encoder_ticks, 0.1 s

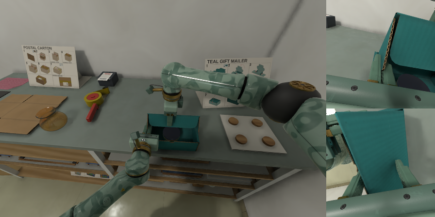R joints 94 7 -92 76 118 -103 10, 513 10 990, 4 1 -100, 100 1 4, 61. L joints 9 17 -43 113 -43 -58 84, 500 105 945, 100 -1 -8, -1 -100 -2, 2. Torso joints 349. Base. Head 5 43. Camera 144 7 1390, 72 6 -69, 9 -100 0
3115,2126,1001,2909,3393,873,2167,61,2147,2239,1554,3336,1559,1384,2999,2,349,0,0,2048,2106,2541

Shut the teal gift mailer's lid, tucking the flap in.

3114,2127,1001,2908,3390,874,2167,60,2148,2239,1554,3335,1559,1385,3000,18,349,0,0,2048,2106,2541
